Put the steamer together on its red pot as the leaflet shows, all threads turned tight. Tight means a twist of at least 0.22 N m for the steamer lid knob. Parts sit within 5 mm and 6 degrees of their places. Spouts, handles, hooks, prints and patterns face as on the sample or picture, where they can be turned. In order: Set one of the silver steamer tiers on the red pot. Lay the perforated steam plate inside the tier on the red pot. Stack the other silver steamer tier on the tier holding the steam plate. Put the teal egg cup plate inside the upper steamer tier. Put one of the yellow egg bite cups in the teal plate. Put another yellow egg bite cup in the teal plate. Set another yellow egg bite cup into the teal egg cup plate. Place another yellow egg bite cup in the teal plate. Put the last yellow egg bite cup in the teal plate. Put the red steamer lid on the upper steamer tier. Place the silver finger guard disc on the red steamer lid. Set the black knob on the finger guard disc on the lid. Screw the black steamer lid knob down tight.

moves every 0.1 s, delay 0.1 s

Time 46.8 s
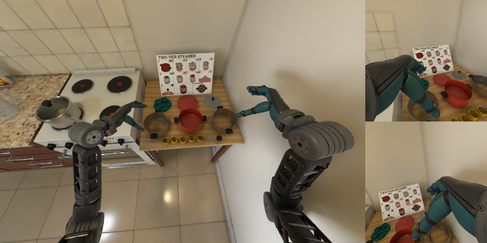C559 R556586322446568550548476584096t515488623i521606624m504606625r487607622e592640238 L454619325558579521504523403096t515512623i521394624m504394625r487393622e415643220 E496559

hold
R500502501
R499510502499500498500
R497525505497501496500
R494541506496501494500e495510476
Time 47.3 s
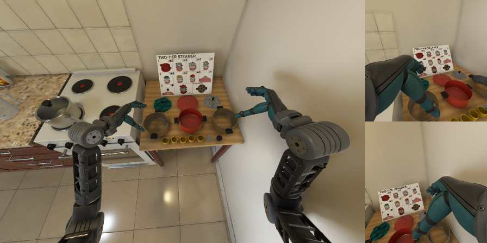C559 R556588322447569550548475584096t515488623i521606624m504606625r487607622e592640237 L454619325558579521504523403096t515512623i521394624m504394625r487393622e415643220 E496559

R491556506495500492500e491514467
R489567502493500489500e491513460
R487575496493499487500e492511455
R486577489493497486500e493509453
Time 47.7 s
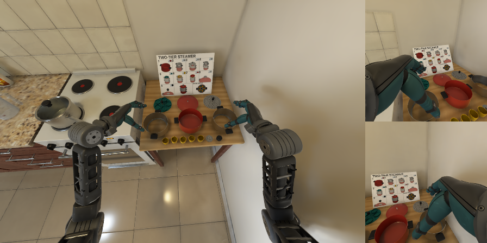C559 R552613324458580544545477586096t515488623i521606624m504606625r487607622e590645225 L454619325558579521504523403096t515512623i521394624m504394625r487393622e415643220 E496559

R485574483493496486500e493506454
R486563480494496488500e493502459
R488551480495496490500e495500466
R491536484497496493500e496500475
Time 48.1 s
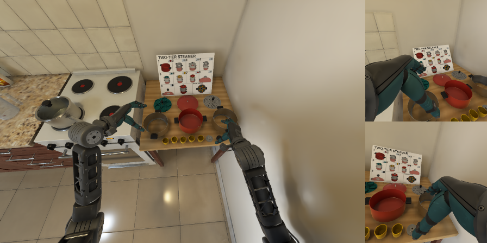C559 R547643317472590534536477590096t515488623i521606624m504606625r487607622e587648206 L454619325558579521504523403096t515512623i521394624m504394625r487393622e415643220 E496559

R495520490498497496500
hold
R500500500
hold
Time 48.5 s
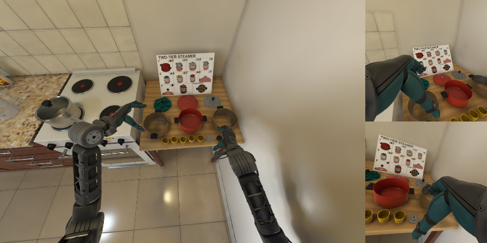C559 R545650313475592531532477592096t515488623i521606624m504606625r487607622e586647199 L454619325558579521504523403096t515512623i521394624m504394625r487393622e415643220 E496559

hold
R500501500
R499505497500499498500
R497516490499497495500e499498488
R494529481498495491500e499497478
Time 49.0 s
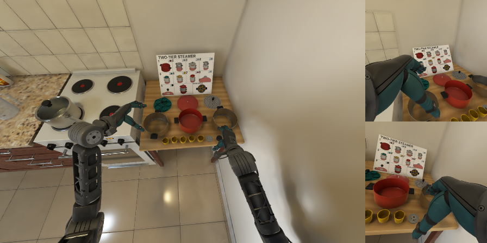C559 R545651313476592531531477592096t515488623i521606624m504606625r487607622e587647199 L454619325558579521504523403096t515512623i521394624m504394625r487393622e415643220 E496559

R490540470497492488500e499494468
R487548460496489485500e500490461
R485551451495486483500e499486456
R482550444495484483500e499483455
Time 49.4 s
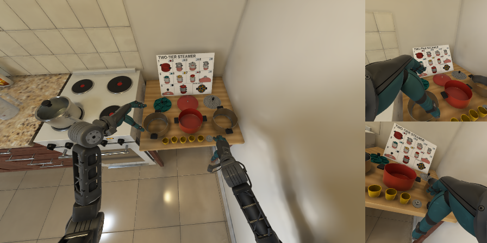C559 R542666301489596526517476596096t515488623i521606624m504606625r487607622e586645186 L454619325558579521504523403096t515512623i521394624m504394625r487393622e415643220 E496559

R480546440495482484500e500480456
R480539440496482486500e500478459
R482530446497483488500e500479465
R484521455497486491500e500483474
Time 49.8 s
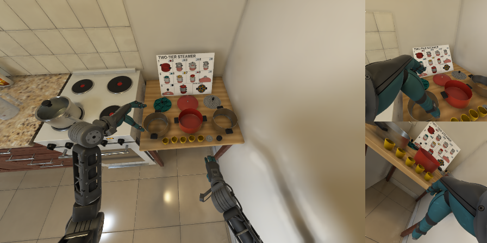C559 R536683280505598519492481598096t515488623i521606624m504606625r487607622e586637168 L454619325558579521504523403096t515512623i521394624m504394625r487393622e415643220 E496559

R489513469498491494500e500488483
R494506484499495498500e500493492
hold
hold
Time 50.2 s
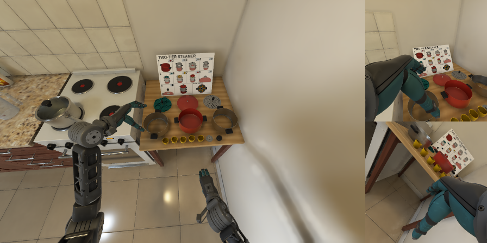C559 R531691263513597518472486595096t515488623i521606624m504606625r487607622e586631160 L454619325558579521504523403096t515512623i521394624m504394625r487393622e415643221 E496559

hold
hold
L506505500501499501500t500490501i500510501m500511500r500511500
L513512500501498502500t500489501i500512501m500512500r500512500
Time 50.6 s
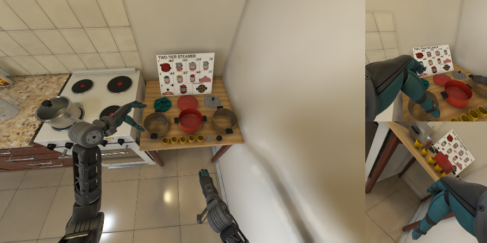C559 R531691263513598518472486595096t515488623i521606624m504606625r487607622e586631160 L454619325558579521504523403096t515512623i521394624m504394625r487393622e415643220 E496559

L525522500502497503500t500486501i500513500m500512500r500512500
L534530500504496504500t500488500i500511500m500512500r500512500
L541536500505495505500t500488500i500512500m500512500r500512500e519510480
L542538500505495505500t500488500i500512500m500512500r500512500e515507482
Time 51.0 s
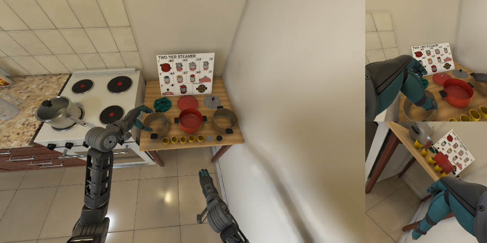C559 R531691263513598518472486595096t515488623i521606624m504606625r487607622e586631160 L463627326554580526507527404072t515496625i521411625m504409625r488409622e420646216 E496559

L537533500504496504500t500489500i500512500m500512500r500512500e512505487
L529526500503496503500t500490500i500511500m500512500r500512500e505503492
L517514500502498502500t500491500i500505500m500505500r500505500e500501497
Lt500498500i500504500m500505500r500504500e498500499
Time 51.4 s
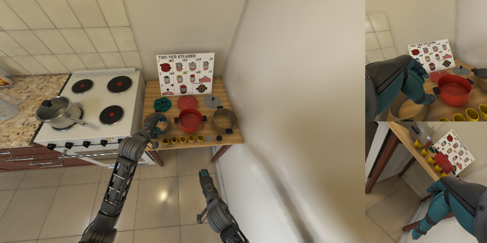C559 R531691263513598518472486595096t515488623i521606624m504606625r487607622e586631160 L478641326547581534512533406042t515483625i521426625m504425625r488425622e425648210 E496559

R499500500 Lt500497500
L499500500500500500500t500494498i500506499m500503499
Lt500499500i500501500m500501500r500501500 B500500499
Lt500500501i500499500 B502500493
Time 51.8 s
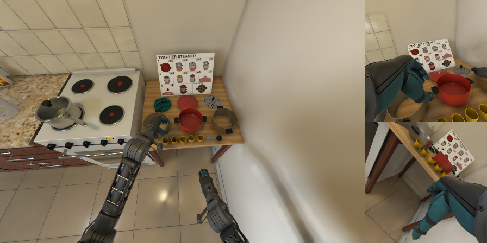C559 R530691263513598518472486595096t515488623i521606624m504606625r487607622e586631160 L479642326546582535512534407032t515477624i521431625m504430625r488428622e425648210 E496559

Lt500502501 B506500482
B511500467
B515500454
B519501443
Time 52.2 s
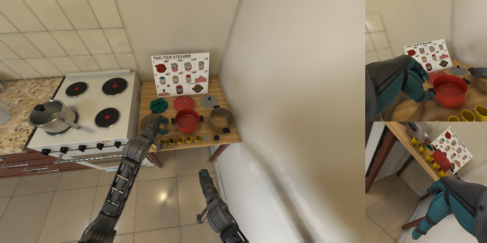C560 R529691260513598518474486595096t515488623i521606624m504606625r487607622e583631156 L479642324546582534510534406032t515477625i521430625m504430625r488429622e423648209 E496559

B522502434
B525503427
B526505422
B526506421
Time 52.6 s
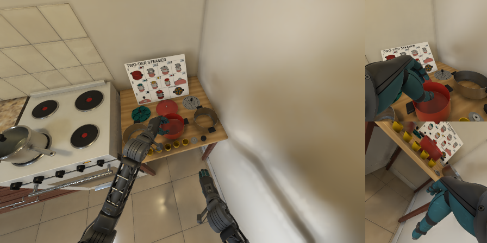C559 R533692266513598518473486595096t515488623i521606624m504606625r487607622e588632161 L483643329546582535511534406032t515477625i521430625m504430625r488429622e428649217 E496559

B525507423
B523509427
B520509433
B517508442
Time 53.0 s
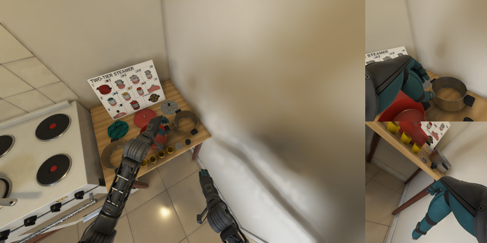C560 R530693262513598518472486595096t515488623i521606624m504606625r487607622e585633158 L479644325546582535512534407032t515477625i521430625m504430625r488429622e425650212 E496559

B514507453
B510506465
B506504479
hold
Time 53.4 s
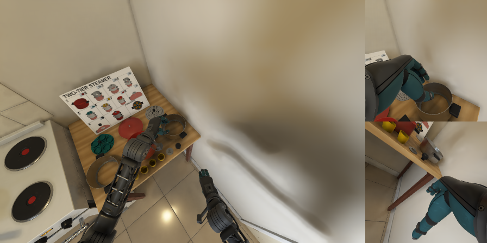C559 R526690266513598518474486596096t515488623i521606624m504606625r487607622e580630162 L476642330546582534510534406032t515477625i521430625m504430625r488429622e420647215 E496559

hold
hold
L500500500
hold
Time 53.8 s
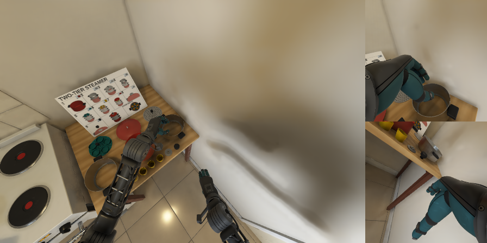C559 R528689260513598518473486595096t515488623i521606624m504606625r487607622e583629156 L478640323546582535511534406032t515477625i521430625m504430625r488429622e422646208 E496559

hold
hold
E504501
E524503
E555507
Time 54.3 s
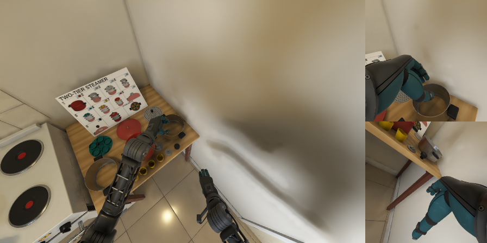C559 R528689260513598518473486595096t515488623i521606624m504606625r487607622e583629156 L478640324546582535511534406032t515477625i521430625m504430625r488429622e422646208 E496560

E586510
E601512
E594511
E567508
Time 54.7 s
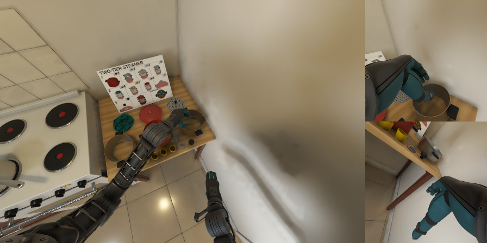C562 R537692253517598514500486599096t515488623i521606624m504606625r487607622e561632139 L506643328554582521485534407032t515477625i521430625m504430625r488429622e421649232 E512561

hold
hold
hold
hold
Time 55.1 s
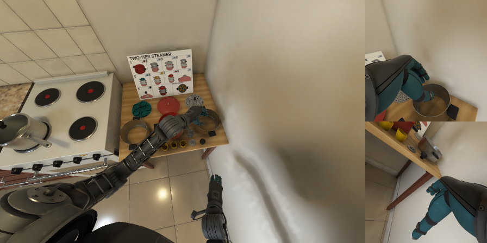C563 R539689243520598509524486596096t515488623i521606624m504606625r487607622e535629126 L526640324557582507463534413032t515477625i521430625m504430625r488429622e421646251 E525563

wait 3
R500504500e500504500 L500504500e500504500
R500512500e500512500 L500512500e500512500
R500519500e500519500 L500519500e500519500
R500520500e500521500 L500520500e500521500
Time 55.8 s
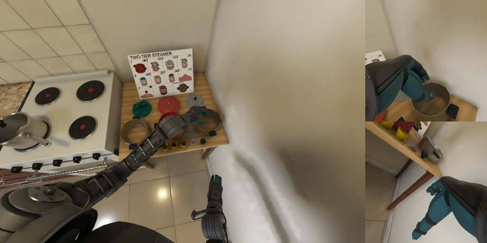C563 R539690245520598509523486596096t515488623i521606624m504606625r487607622e536630128 L527641325557582508463534413032t515477625i521430625m504430625r488429622e422647252 E525563

R500516500e500517500 L500516500e500517500
R500508500e500509500 L500508500e500510500
hold
hold
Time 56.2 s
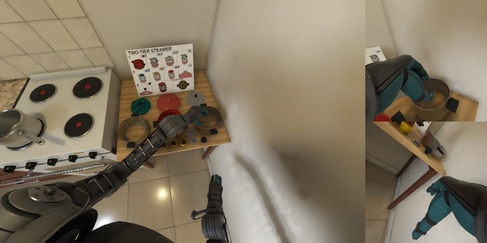C563 R541687245520598509523486596096t515488623i521606624m504606625r487607622e538627128 L529638326557582508463534413032t515477625i521430625m504430625r488429622e424644252 E525563

hold
hold
L500507501500502500500
L500516501500504500500
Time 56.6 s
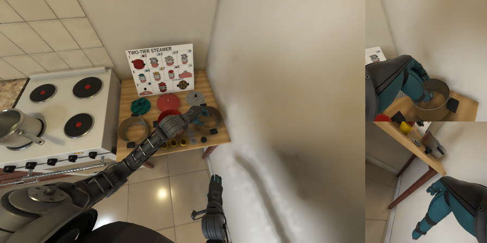C563 R541686245520598509523486596096t515488623i521606624m504606625r487607622e538626128 L529638326557582507463534413032t515477625i521430625m504430625r488429622e424643252 E525563

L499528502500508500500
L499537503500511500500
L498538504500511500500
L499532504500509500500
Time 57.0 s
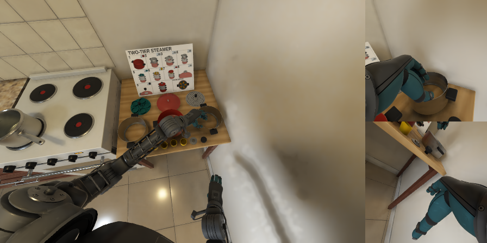C563 R541686245520598509523486596096t515488623i521606624m504606625r487607622e538626128 L529650327558582501453534419032t515477625i521430625m504430625r488429622e418642255 E525563

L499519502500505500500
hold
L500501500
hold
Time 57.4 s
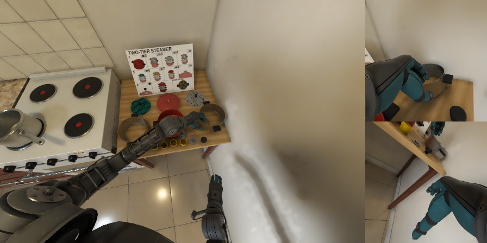C563 R541686245520598509523486596096t515488623i521606624m504606625r487607622e538626128 L528657327558582497448534422032t515477625i521430625m504430625r488429622e413640259 E525563

L501499501
L503496502
L505494504
L508495508
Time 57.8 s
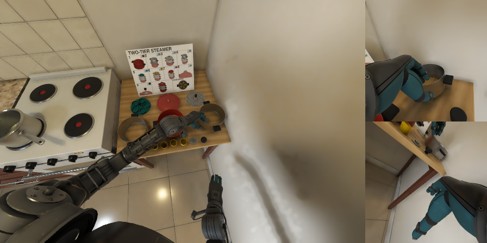C563 R541686245520598509523486596096t515488623i521606624m504606625r487607622e538626128 L529656328558582497448534422032t515477625i521430625m504430625r488429622e414640259 E525563

L511498510
L511503511
L510506509
L506505505
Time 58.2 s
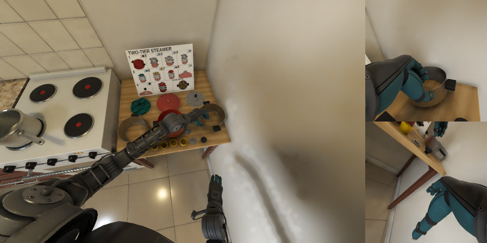C563 R541686245520598509523486596096t515488623i521606624m504606625r487607622e538626128 L533656332557582497448534422032t515477625i521430625m504430625r488429622e418640263 E525563

hold
L500501500500501500500
L499500500
L499500501500500500500
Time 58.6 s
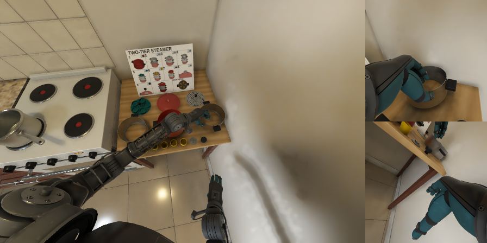C563 R541686245520598509523486596096t515488623i521606624m504606625r487607622e538626128 L534657332558582496447534422032t515477625i521430625m504430625r488429622e420639264 E525563

L500500500t500496500i500504500m500504500r500504500
L500504499t501489498i500505499m500503499
L500510500t500496500i500503500m500503500
L499518500t501489497i500505499m500503499
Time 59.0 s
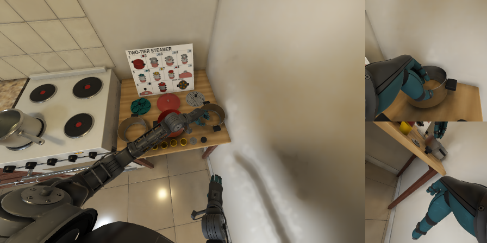C563 R541686245520598509523486596096t515488623i521606624m504606625r487607622e538626128 L534657332558582496448534422025t515473624i521433625m504433625r488432622e419639264 E525563

L499523500t499502500i500498500m500499500
L499524499t499504500i500499500m500499500
L499521500t499506502i500498501m500499501
L500513500t500503501
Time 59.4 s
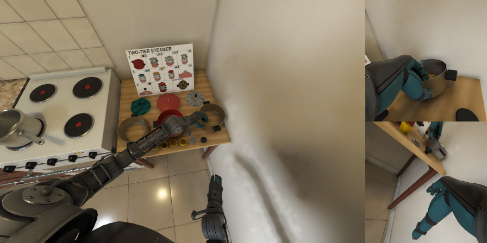C563 R541686245520598509523486596096t515488623i521606624m504606625r487607622e538626128 L534667332558582497447534422023t515471624i521433625m504433625r488433622e419640263 E525563

hold
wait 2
Lt500495500i500505500m500506500
hold
Lt500495500i500506500m500506500
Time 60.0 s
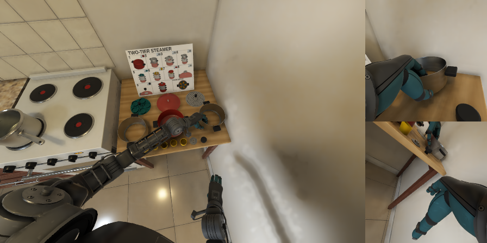C563 R541686245520598509523486596096t515488623i521606624m504606625r487607622e538626128 L534669333558582497447534422022t515472624i521435626m504435626r488433622e419640263 E525563

Lt500495500i500506500m500506500
Lt500496500i500506500m500506500
Lt500496500i500506500m500506500
Lt500495500i500506500m500506500
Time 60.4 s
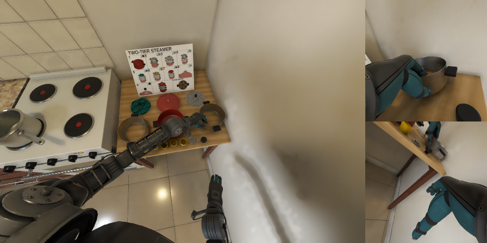C563 R541686245520598509523486596096t515488623i521606624m504606625r487607622e538626128 L534669333558582497447534422008t515466625i521442626m504443626r488433622e419640263 E525563

Lt500499499i500503499m500501499
Lt501488496i500506497m500502498r500502500
Lt502478491i499511495m500504497r500503499
Lt503474489i499513494m500506497r500504499
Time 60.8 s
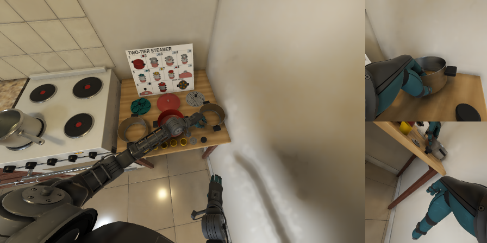C563 R541686245520598509523486596096t515488623i521606624m504606625r487607622e538626128 L534669332557582496447534422001t515463624i521447625m504447625r488433622e419640263 E525563

Lt503473486i499516492m501507496r500505499
L500498500500499499500t504471484i498519490m501508495
L500495500t502473486i495518491
L500488498500498499500t500476489i493515493m500506497
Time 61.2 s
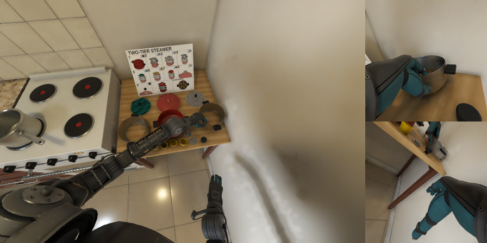C563 R541686245520598509523486596096t515488623i521606624m504606625r487607622e538626128 L534669333557582497448534422000t518461623i527448625m505449624r488437621e419640262 E525563

L499480496500496500500t500478490i495515493
L498473492501492500500t501476489i495516492
L496467489501487499500t502473487i497519491r500502500
L494463487501484499500t503470485i501521490m501507496r500503500e512509469
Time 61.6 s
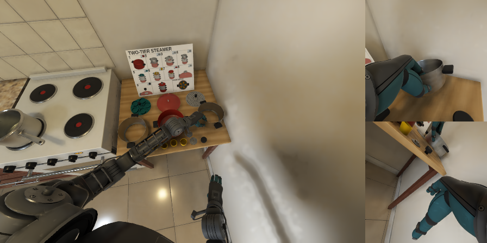C563 R541686246520598509523486596096t515488623i521606624m504606625r487607622e538626128 L533662331558582500453533419000t516460623i518446625m504449624r488439621e421642257 E525563

L493462487501482500500t503469483i502522489r500503499e509506477
L492465488502481501500t500470483i500524487m500505497r500503499e508504482
L491470488502481500500i498523488e509503481
L487478488502481500500e506503481
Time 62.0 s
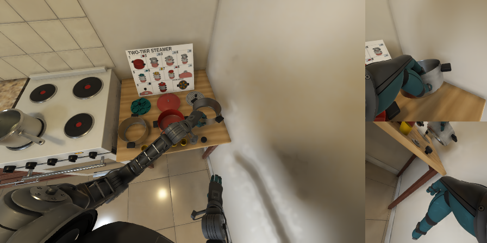C563 R541686246520598509523486596096t515488623i521606624m504606625r487607622e538626128 L530647326556582515474534410000t518459623i521446625m505449624r488442620e426645246 E525563

L482486489502482500500e502502481
L479493490502482500500t500471484m501508495r500501500e497501484
L478496491502481500500e495500487
L478497492502481501500e495500491
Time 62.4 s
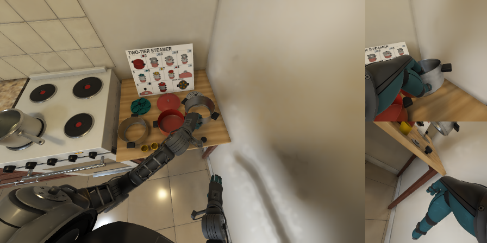C563 R541686245520598509523486596096t515488623i521606624m504606625r487607622e538626128 L523641322549581530499535406000t518459623i521445625m504449624r488443620e427646239 E525563

L478498493502481501500e496500495
L478499495501481500500t499471484m500507496r500501500e496500499
L478501496501482500500e497500502
L479502498502482501500e498500505
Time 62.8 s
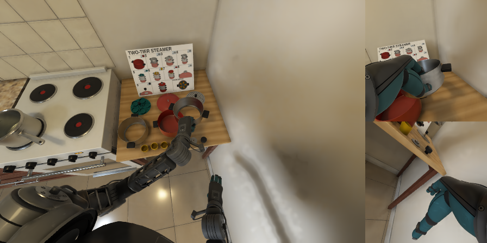C563 R541686245520598509523486596096t515488623i521606624m504606625r487607622e538626128 L513640320539581544525537410000t518459623i521445625m505449623r488444620e425646236 E525563

L480505500502481501500e500500509
L481506502501481501500e502499511
L482507502501482501500t498472485m500508496r500501500e502499513
L483506503501484501500e503499510
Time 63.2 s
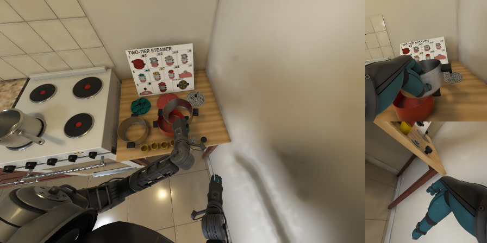C563 R541686245520598509523486596096t515488623i521606624m504606625r487607622e538626128 L504642320525580554548538421000t518459623i521445625m505449623r488445620e425646239 E525563

L486505503501487501500e505500504
L491503502501491501500
L496501501
hold
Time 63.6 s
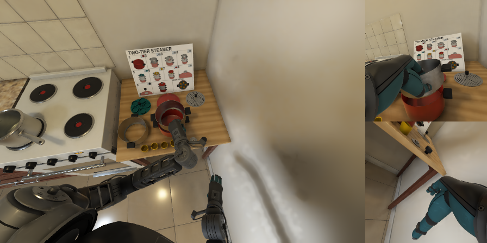C563 R541686245520598509523486596096t515488623i521606624m504606625r487607622e538626128 L498644321514580558562539432000t518459623i521445625m506449624r488446620e426646241 E525563

hold
hold
L500502500500499502500
L501506500500499504500t497472485m499508495r500501500
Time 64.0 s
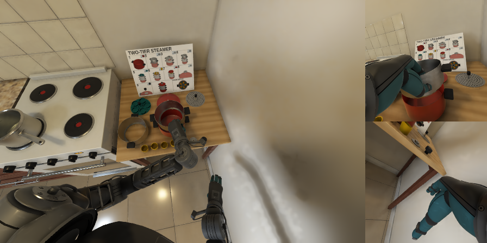C563 R541686245520598509523486596096t515488623i521606624m504606625r487607622e538626128 L497644321514580558562539432000t518459623i521445625m506449624r488446620e427646241 E525563

L501510500500500506500
L501513500500500507500
L500515500500500506500
L501514500500500504500
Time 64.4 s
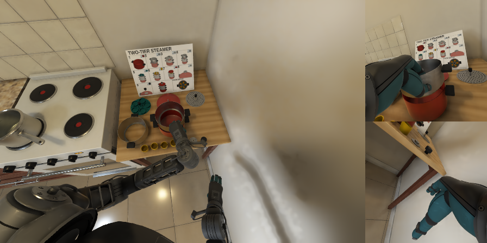C563 R541686245520598509523486596096t515488623i521606624m504606625r487607622e538626128 L497648321507581558560543432000t517459623i521446625m504449623r488446620e427646241 E525563

L500511500500500502500
L500508500t497472485r500501500
L500505500
L500502500
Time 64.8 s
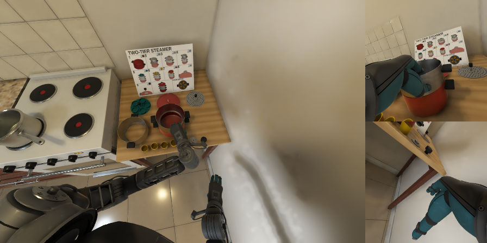C563 R541686245520598509523486596096t515488623i521606624m504606625r487607622e538626128 L498654321505582557558544432000t517459623i521446625m504449623r488446620e427646241 E525563

hold
Lt496473486i498524488m501509495r501502500
L500502499499500500500t497479490i499518491m501507496r500501500
Lt498493498i500506498m501502499
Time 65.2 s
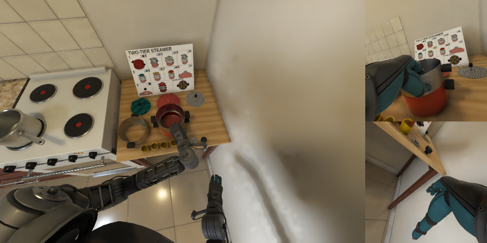C563 R541686245520598509523486596096t515488623i521606624m504606625r487607622e538626128 L498654321505582558559544432000t517459623i521445625m503449623r488447620e427646241 E525563

L500501500t500501500i500499500m500499500r500498500
L500500500t500503500i501497500m500497500r500496500
Lt499505500i500496500m499495500r500494500
R500500500 L500499500t498517501i500485500m500483501r500488501
